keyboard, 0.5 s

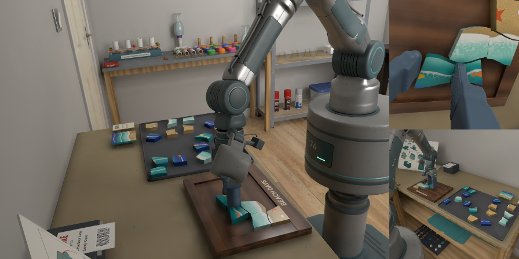R 56 474 648, 0 98 -19, 8 -19 -98, 46. Base. Camera 515, -3 40 92, 100 8 0

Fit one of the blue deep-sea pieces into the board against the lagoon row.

> a3 r18 w10 q4 z3
